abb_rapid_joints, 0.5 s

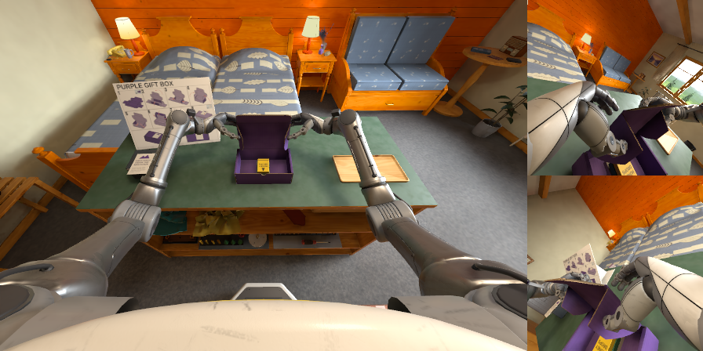R joints 35 23 -7 86 82 -65 29, 718 -95 174, -24 90 -37, 97 26 -1, 59, tips 12 13 134, 25 88 135, 7 88 135, -12 89 131. L joints 35 23 -8 86 82 -65 29, 718 93 175, -25 -89 -37, -96 26 1, 59, tips 12 -13 133, 25 -88 136, 6 -88 135, -11 -89 131. Torso joints 795. Base. Head 0 52. Camera 132 0 632, 61 0 -79, 0 -100 0
T_ROB_R: MoveAbsJ [35.1,22.7,-7.2,86.4,81.7,-65.0,28.9], vmax, fine, tool0;
T_ROB_R: g_MoveTo 59.5;
T_ROB_R: Set_thumb [12.4,12.7,133.9];
T_ROB_R: Set_index [25.3,88.3,134.9];
T_ROB_R: Set_middle [6.5,88.5,135.1];
T_ROB_R: Set_ring [-11.6,89.3,131.4];
T_ROB_L: MoveAbsJ [35.3,23.0,-7.8,86.3,82.0,-64.5,28.7], vmax, fine, tool0;
T_ROB_L: g_MoveTo 59.3;
T_ROB_L: Set_thumb [12.4,-12.8,133.3];
T_ROB_L: Set_index [24.7,-88.3,135.7];
T_ROB_L: Set_middle [6.3,-88.3,135.3];
T_ROB_L: Set_ring [-11.3,-88.9,131.4];
Set_torso [794.6];
Set_base [0.0,0.0,0.0];
Set_head [-0.1,52.1];

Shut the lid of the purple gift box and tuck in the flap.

T_ROB_R: MoveAbsJ [35.0,22.4,-7.4,86.4,81.3,-64.6,29.1], vmax, fine, tool0;
T_ROB_R: g_MoveTo 50.8;
T_ROB_R: Set_thumb [12.4,11.7,133.8];
T_ROB_R: Set_index [25.3,79.5,134.9];
T_ROB_R: Set_middle [6.5,78.5,135.1];
T_ROB_R: Set_ring [-11.6,79.4,131.4];
T_ROB_L: MoveAbsJ [35.3,22.7,-8.0,86.3,81.6,-64.2,28.9], vmax, fine, tool0;
T_ROB_L: g_MoveTo 49.3;
T_ROB_L: Set_thumb [12.5,-12.8,134.3];
T_ROB_L: Set_index [24.7,-77.4,135.7];
T_ROB_L: Set_middle [6.3,-78.3,135.4];
T_ROB_L: Set_ring [-11.2,-78.9,131.4];
Set_base [0.1,0.1,0.0];
